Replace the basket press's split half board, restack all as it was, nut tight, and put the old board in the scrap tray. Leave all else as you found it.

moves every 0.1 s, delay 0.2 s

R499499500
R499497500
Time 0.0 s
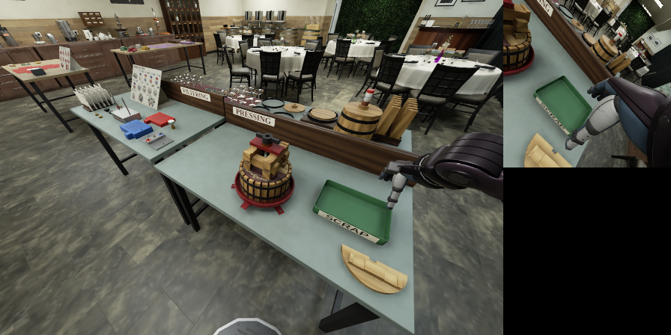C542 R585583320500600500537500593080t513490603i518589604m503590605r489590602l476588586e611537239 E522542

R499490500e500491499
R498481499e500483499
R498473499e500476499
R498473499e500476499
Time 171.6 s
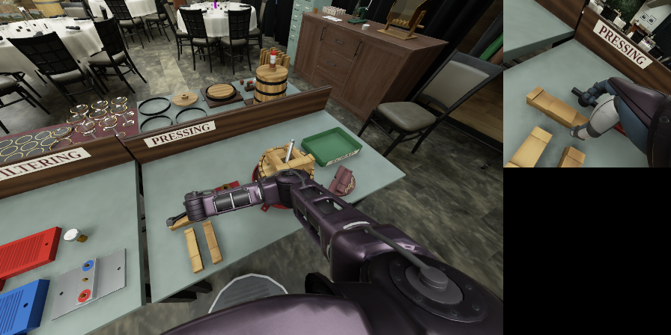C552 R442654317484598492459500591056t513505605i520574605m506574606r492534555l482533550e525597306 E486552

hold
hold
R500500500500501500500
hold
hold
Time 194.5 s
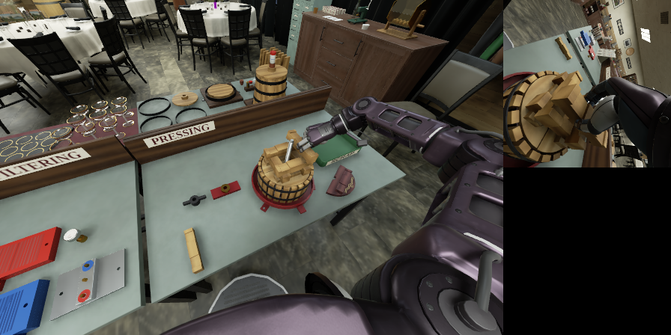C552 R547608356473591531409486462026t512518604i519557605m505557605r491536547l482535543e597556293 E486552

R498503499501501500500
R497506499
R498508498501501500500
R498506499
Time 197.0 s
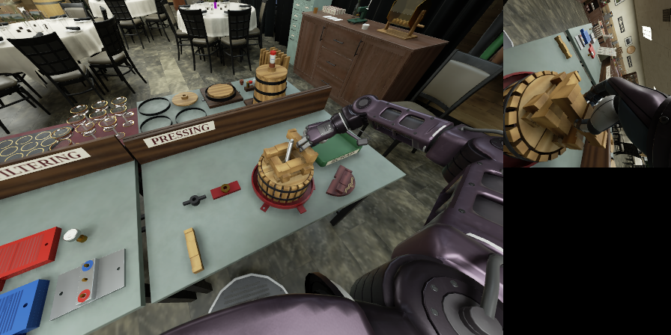C552 R547607356474591531408487462026t513518605i521557605m505557605r491536547l482535543e598555292 E486552

R499501499
hold
hold
hold
R500503499501500500500
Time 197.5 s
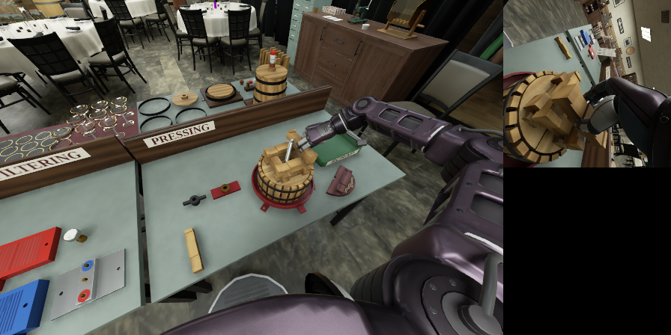C552 R546607356474591531408487462026t513518605i521557605m505557605r491536547l482535543e597555293 E486552

R500508499502500501500
R500510500
R499508500
hold
R498501500
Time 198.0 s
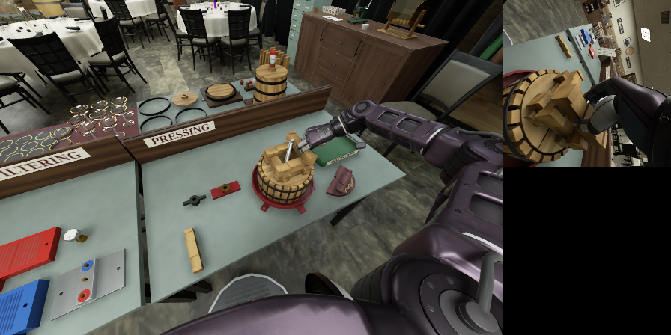C552 R547610357473591533408486462026t513518605i521557605m505557605r491536547l482535543e597557293 E486552

R499500499
R500500498
hold
R499500500i497487496
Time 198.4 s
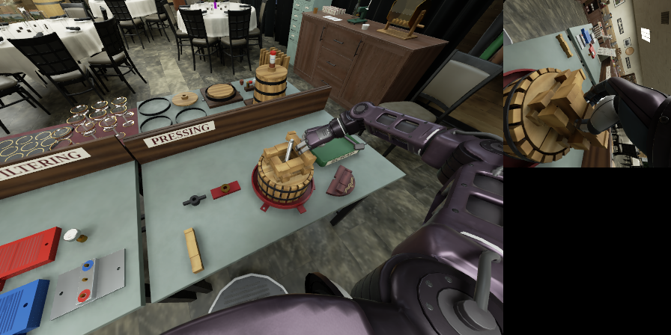C552 R547611357473591533408487462026t513518605i521557605m505557605r491536547l482535543e597557293 E486552

R499500501500500499500
R500500500501500498500
R499501499502500495500
R497502499503500492500
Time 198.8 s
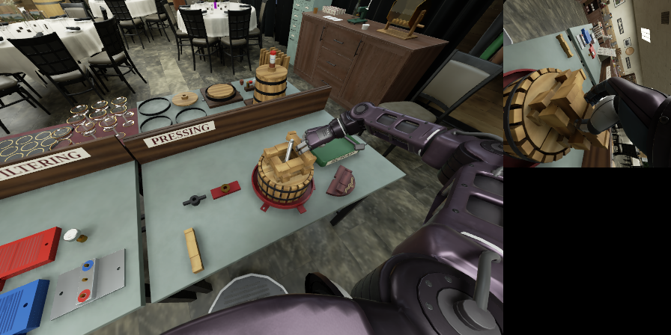C552 R547611357474591533408487462026t513518605i519557605m505557605r491536547l482535543e597557293 E486552

R496503498504500491500
R496503498503500492500
R497503499502500495500
hold
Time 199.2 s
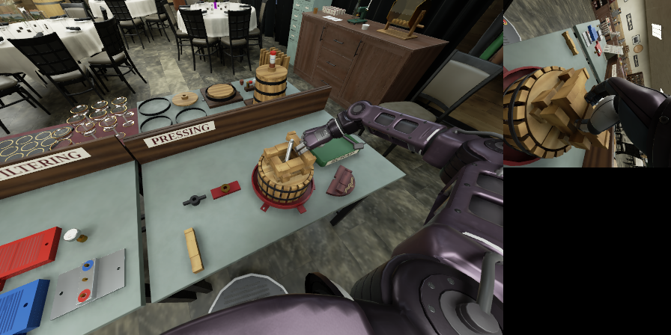C552 R546612357482591537408497462026t512518605i519557605m504557605r491536547l482535543e598556293 E486552

hold
hold
R499495500
R500490500499500501500
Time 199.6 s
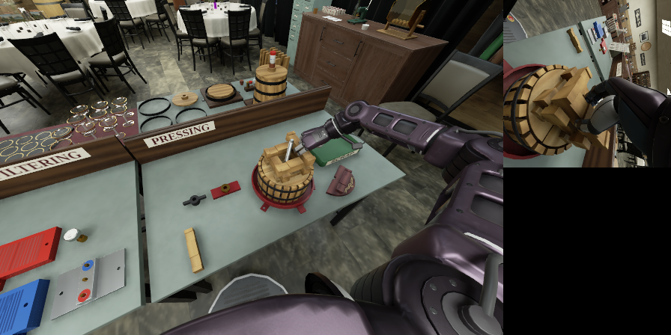C552 R546612357485591538408501462026t512518605i519557605m504557605r491536547l482535543e598556293 E486552

R500488500499500503500
R500489499498500505500
R500492499497500506500
R500494500497500507500
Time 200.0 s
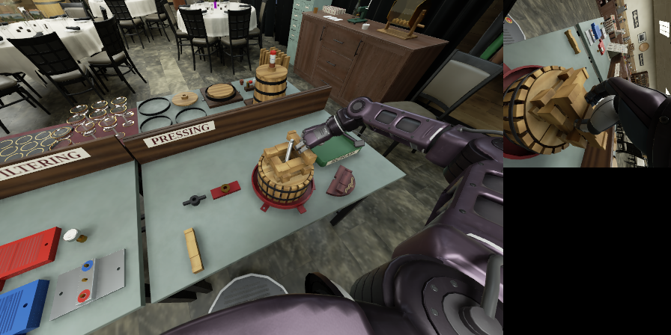C552 R546609356483591537408498462026t513518605i519557605m504557605r491536547l482535543e598555292 E486552

R500495500498500506500
R500496500498500505500
R500499499
R499502499
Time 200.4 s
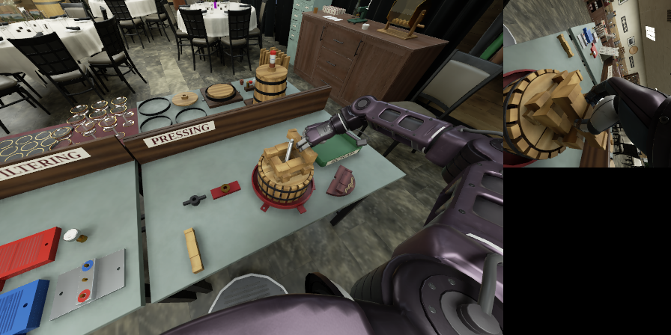C552 R547607357475591533408489462026t513518605i519557605m504557605r491536547l482535543e598556292 E486552

hold
hold
hold
hold
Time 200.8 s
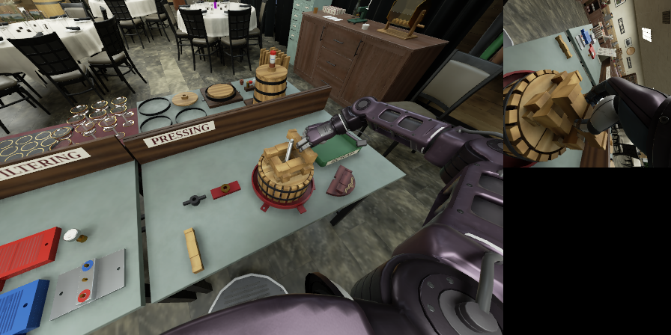C552 R547608357474591533408488462026t513518605i519557605m504557605r491536547l482535543e598556292 E486552

hold
R499503499500498500500
R499507499501497500500
R499509499
R499507499t501525492e499499501
R499504500
hold
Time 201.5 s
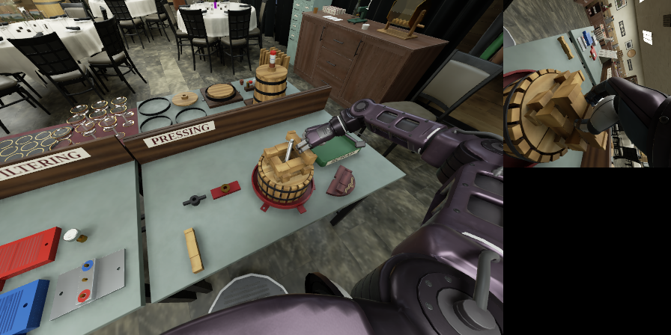C552 R547610357473591532409488459026t513518605i519557605m504557605r491536547l482535543e597557293 E486552

R499501499
R499501498
hold
R499500500500500499500
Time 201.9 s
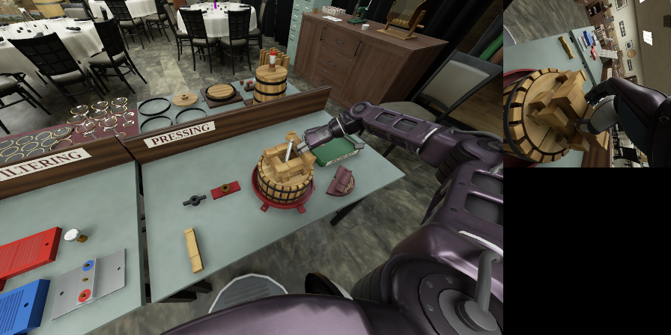C552 R546611357473591533409488459026t513518605i519557605m504557605r491536547l482535543e597557294 E486552

R500500501
R500500501500500498500
R499501500502500495500
R497502499504500492500
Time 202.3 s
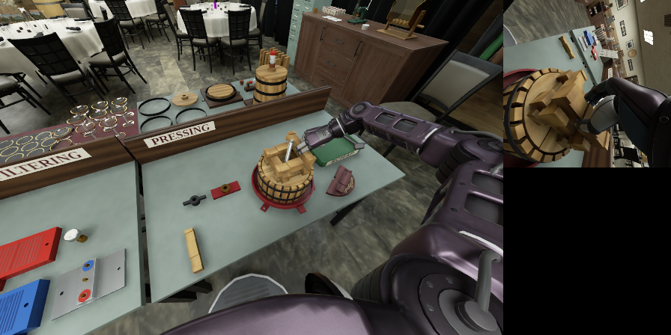C552 R547611357474591533409489459026t513518604i519557605m504557605r491536547l482535543e597557294 E486552

R496503498504500491500t500524493
R496503498503500492500
R497502499502500495500
hold
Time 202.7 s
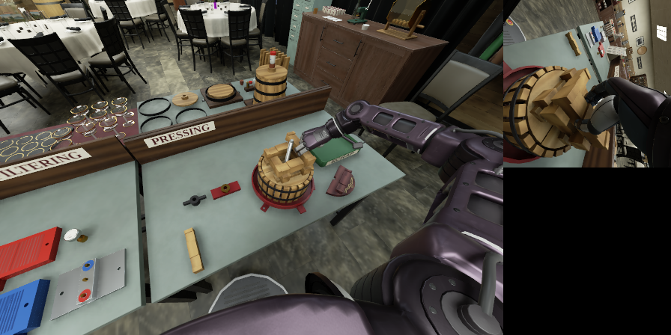C552 R546612357482591536409499459026t512518604i519557605m504557605r491536547l482535543e597556294 E486552

hold
hold
R499495499
R499490500499500501500
R499487500499500503500
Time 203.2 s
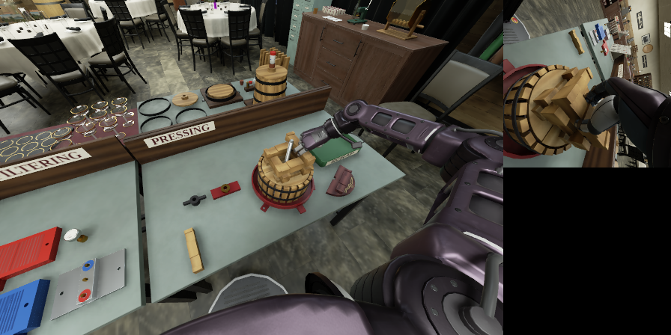C552 R546612357485591538409502459026t512518605i519557605m504557605r491536547l482535543e597555293 E486552

R500489500498500505500
R500492499498500506500
R501495499497500506500
R500495500498500506500
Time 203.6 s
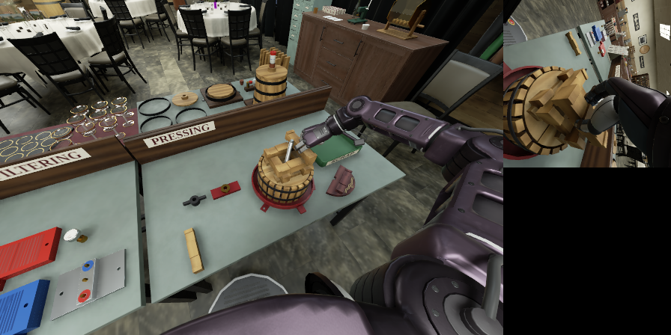C552 R546609357482591536409498459026t511518604i519557605m504557605r491536547l482535543e598555293 E486552

R500496500498500505500t503524492
R500499499
R500502499499500501500
R499502499
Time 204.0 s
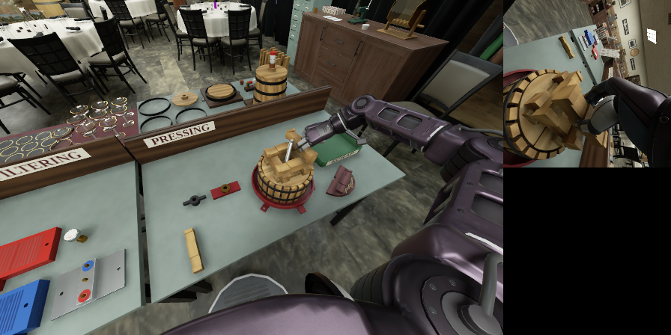C552 R546607357475591533409490460026t512518604i519557605m504557605r491536547l482535543e597556293 E486552

hold
hold
hold
hold
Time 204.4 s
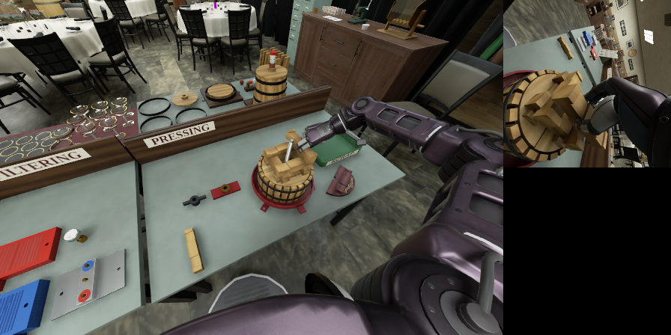C552 R546608357474591532409489460026t512518604i519557605m504557605r491536547l482535543e597556293 E486552

R500503499500500501500
R500506499500501503500
R500508499
R500507500
R499504500
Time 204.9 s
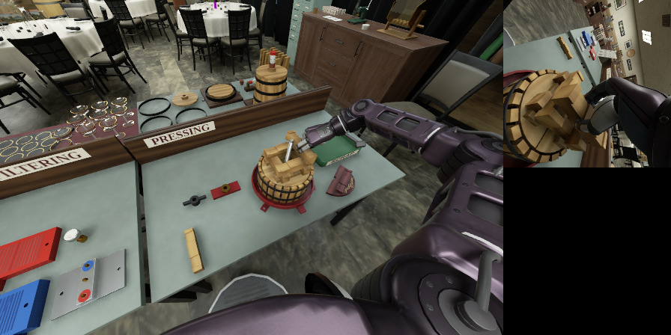C552 R547610357472591532409486460026t512518604i519557605m504557605r491536547l482535543e597557293 E486552

R498502500
R499501499
R500501498
R500500499
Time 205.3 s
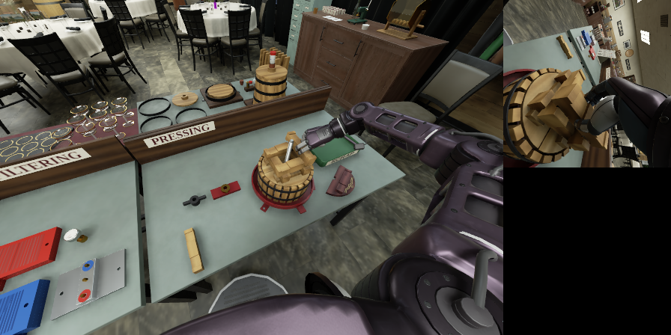C552 R546611357472590532409486460026t513518604i519557605m504557605r491536547l482535543e597558294 E486552

R499499500
hold
R500500500501500498500
R499501499502500495500
R497502499504500492500
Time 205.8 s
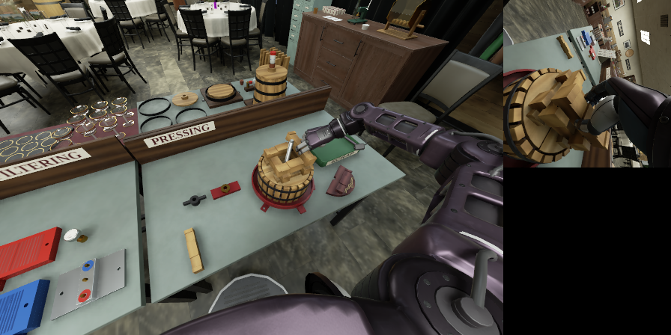C552 R547611357472590532409486460026t513518604i519557605m504557605r491536547l482535543e597558293 E486552

R496503498504500491500
R496503498504500492500
R497502499502500495500
hold
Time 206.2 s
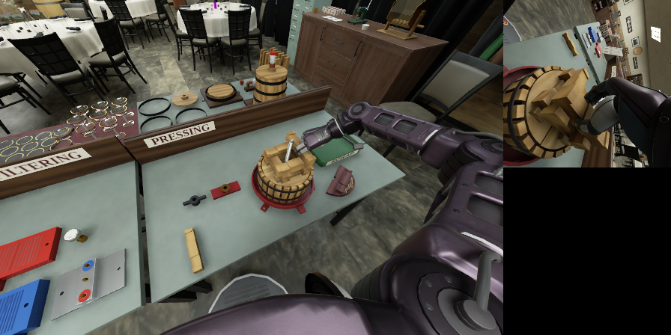C552 R546612357481591536408497460026t512518604i519557605m504557605r491536547l482535543e597556293 E486552

hold
R499495499
R499489499499500501500
R499487500498500503500e501494499
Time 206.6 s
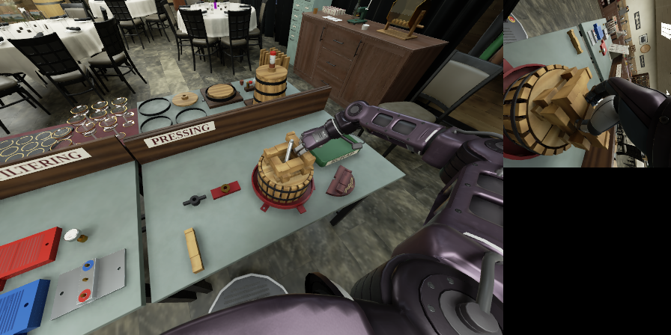C552 R546612357484591538408500460026t512518604i519557605m504557605r491536547l482535543e598556293 E486552

R500489500498500505500
R500493500497500506500
R500494500497500506500
R500495500497500506500
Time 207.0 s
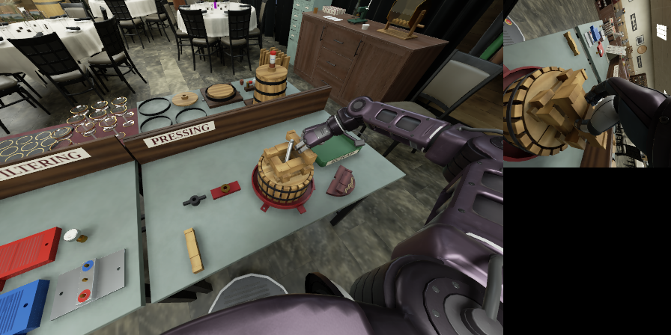C552 R546609357481591536408496460026t512518604i519557605m504557605r491536547l482535543e598554293 E486552

R500496500498500506500
R500499499
R500502499
hold
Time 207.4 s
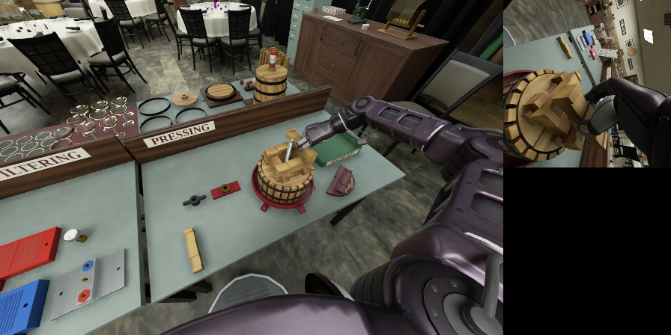C552 R546607357473591532409487460026t512518604i519557605m504557605r491536547l482535543e597555293 E486552

hold
hold
hold
hold
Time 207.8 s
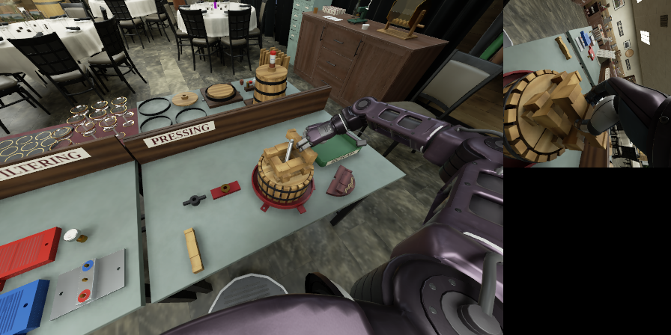C552 R547608357472590532409486460026t512518604i519557605m504557605r491536547l482535543e597556293 E486552

R499503498502500501500
R500507497504501501500
R500509497
R500507498502500501500
R499504499
hold
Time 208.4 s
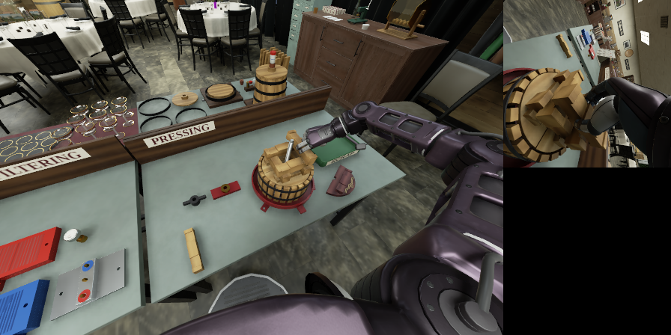C552 R547610356472589535409487461026t512518604i519557605m504557605r491536547l482535543e598557292 E486552

hold
R499501498499500500500
R499501499497500499500
R499501500496500498500
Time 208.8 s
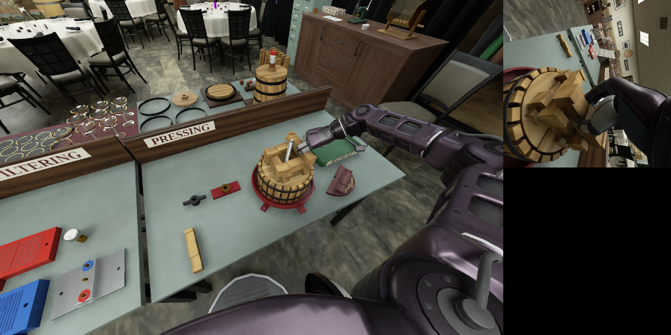C552 R547611357471589536409486460026t512518604i519557605m504557605r491536547l482535543e598557292 E486552

R499501501497499498500
R500501501499499498500
R500502500501500495500
R498504499503500492500
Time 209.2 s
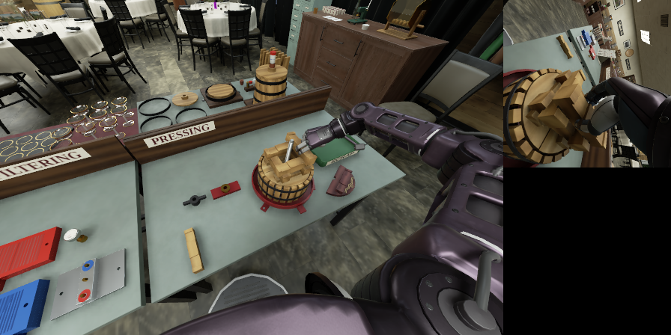C552 R547611357472591532409486460026t512518604i519557605m504557605r491536547l482535543e597557293 E486552

R497505498504500491500t503523494i499487496
R496502498504500492500
R497500498
R498500499501500498500
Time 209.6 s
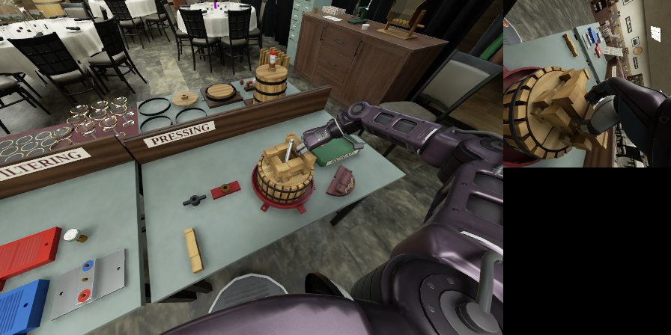C552 R546612357481592535408496460026t512518604i519557605m504557605r491536547l482535543e597556293 E486552

R499500499
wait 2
R499500499499500499500t502518496i499490498m500491497
Rt500506499i500497499m500497499
R499500500499500499500t500499500i500501500m500501500
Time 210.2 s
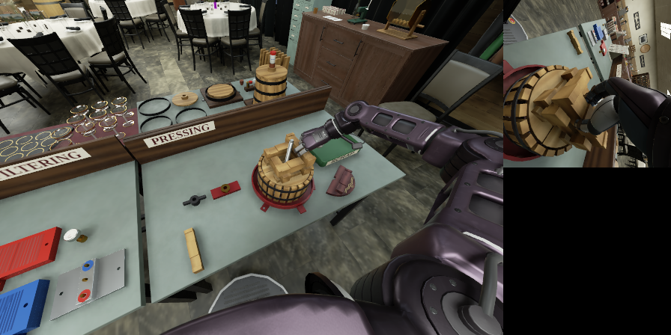C552 R546612356484592537408500460026t512518604i519557605m504557605r491536547l482535543e597556293 E486552

Rt500497500i500503500m500503500
Rt500495500i500505500m500505500
Rt501490500i500513500m500513500r500499503l500499501
Rt501493500i500510500m500511500l500498505
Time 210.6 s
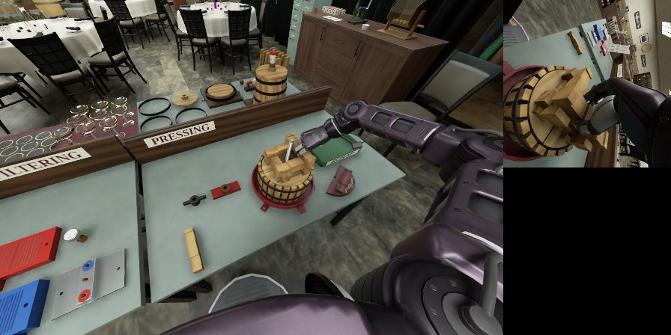C552 R546613357485592536408500460031t512515605i520559605m504559606r491536547l482535543e597556293 E486552

R499498499t501501500i500503500m501503500r500498506l500499503
R499489499t500496500i500505500m501505500r500499503
R499476499501500501500i500505500l501500501
R495468496t500495500r500500502
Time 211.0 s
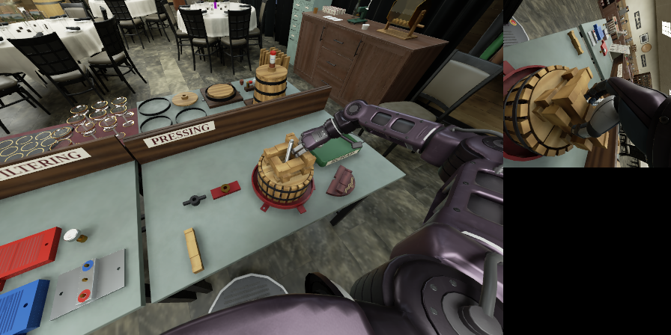C552 R546613357485592536408500460048t513508605i520569605m505570606r491534550l481533546e597556293 E486552

R489467490t500498500
R475475481l500500501
R462487472r500500502l500500501e505492495
R452499465l500500501e503495498
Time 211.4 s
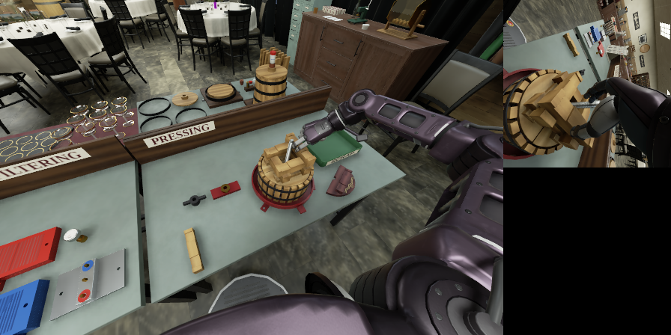C552 R545603355484592536408500460056t513505605i520573605m505573606r491534553l482533547e598553292 E486552

R449507462499500500500l500500501e499498503
R449512461r500500501l500500501e495502507
R449515462499500500500l500500501e492501512
R450517462
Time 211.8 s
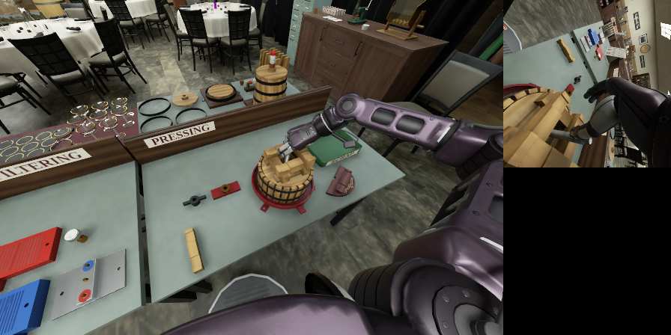C552 R529601344484592536408500460056t513505605i520574605m505573606r491534555l482533548e599551291 E486552

R449519462499500499500l501500501
R450521462
R451522462498500500500
R452523463
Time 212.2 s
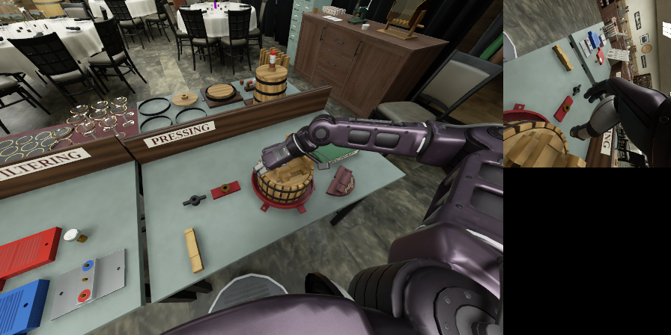C552 R508608328485592536408501460056t513505605i520574605m505573606r491534556l482533550e592552299 E486552

R453524463499500500500
R453525463499500500500
R454527463
R455529463499500500500
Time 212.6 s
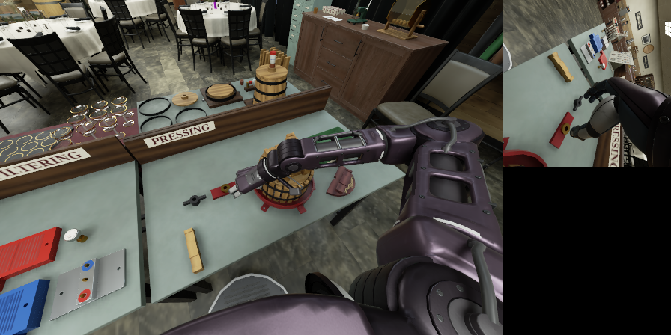C552 R490617314485593534408500460056t513505605i520574605m505573606r491534556l482533550e579559310 E486552

R456530464
R457531464
R457533464500500500500e450544500
R458535465499500499500
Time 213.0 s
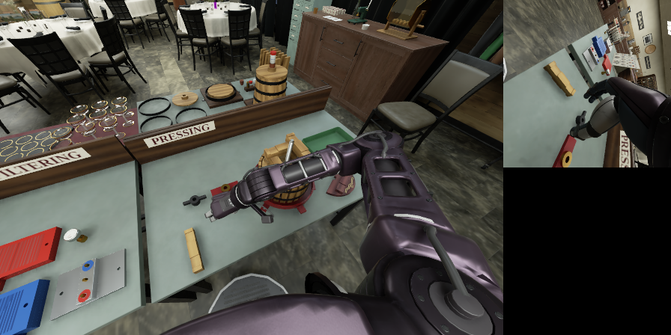C552 R474628300486594532408500460056t513505605i520574605m505573606r491534556l482533550e561576314 E486552

R459536466
R461539467
R465541469
R474540476
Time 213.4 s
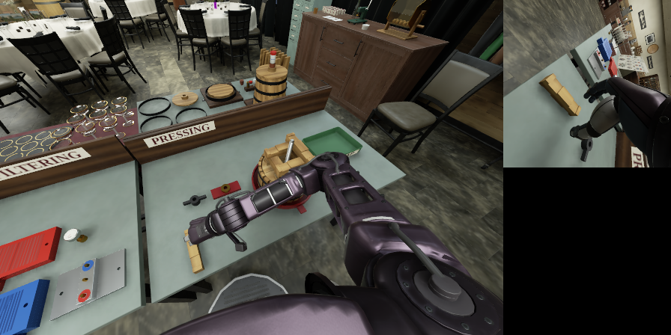C552 R458641287487594531408500460056t513505605i520574605m505573606r491534556l482533550e543592311 E486552

R484534485
R493523493
R498511498
hold
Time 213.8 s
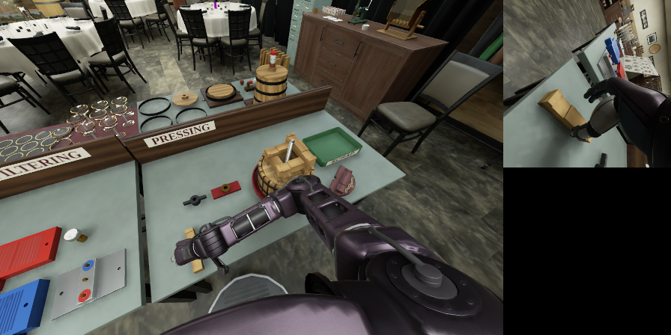C552 R449655279487594531408501460056t513505605i520574605m505573606r491534556l482533550e535602304 E486552

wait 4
R499500500
hold
R499501500
hold
hold
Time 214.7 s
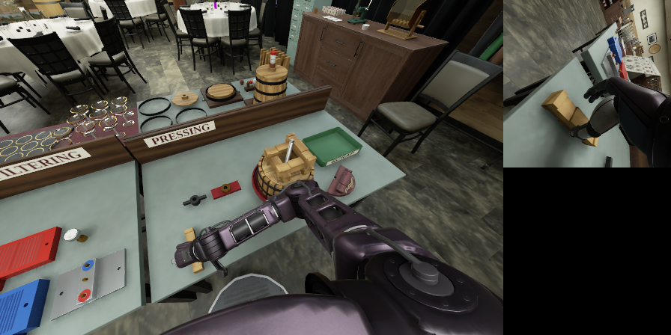C552 R449657279487594531408500460056t513505605i520574605m505573606r491534556l482533550e535602303 E486552

hold
R500508501500499500500t500504500i500496500m500495500
R500516502500498501500
R500520502500498500500i500496500m500495500
R500517501500498500500t500504500i500495500m500494500
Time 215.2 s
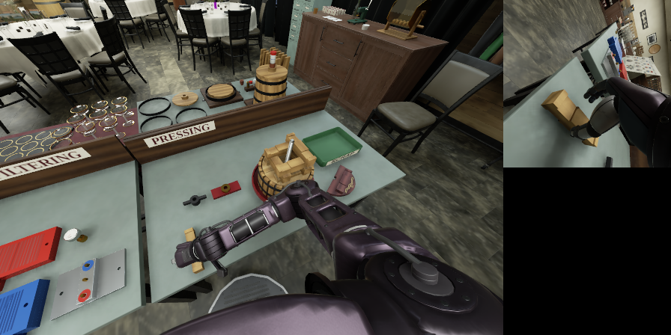C552 R449659280486594531409500459053t513506605i520572605m505571606r491534556l482533550e535603303 E486552

R499510500i500495500m500494500
Rt500504500i500495500m500494500
Rt500504500i500495500m500494500
Rt500504500i500495500m500494500
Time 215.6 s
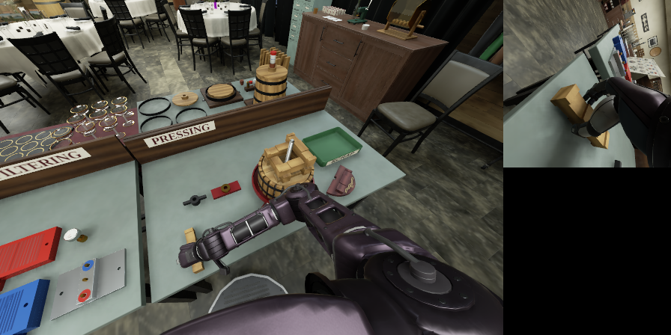C552 R449664280485594531410500457042t513510605i520566605m505564606r491534556l482533550e535604302 E486552

Rt500504500i500495500m500494500
Rt500504500i500495500m500494500
Rt500505500i500494500m500494500
Rt500500499i500494500m500499499
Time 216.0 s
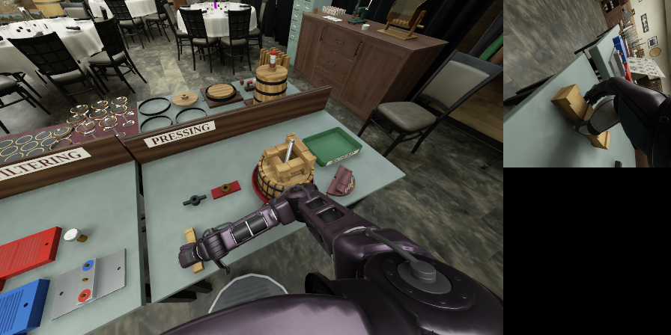C552 R449664280485594531410500457032t513515605i520560606m505558606r491534556l482533550e535604302 E486552

Ri500494500
Rt500507499i500498499m500495498
Rt501518497i499495498m499490497r500500498l500500499
Rt502527494i499492497m499487496l500500498
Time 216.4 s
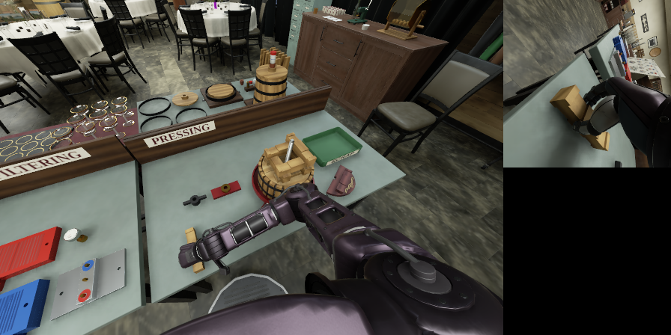C552 R449664280485594531410500457030t513513604i520555606m505556605r491534556l482533550e535604302 E486552

Rt502527493i499489497m499487495r500500497
Rm500486494l501500498
Ri499489496r500500498l501500498
Rr500500498
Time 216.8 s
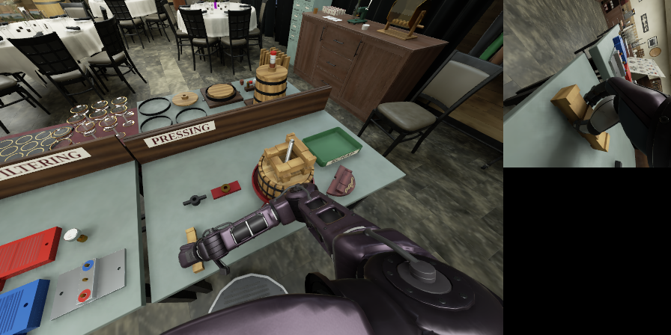C552 R449664280485594531410500457026t513516605i520556605m505555606r492534553l482533548e535604302 E486552

Rr500500498l500500498
hold
R500495500r500500498l500500498
R500482500
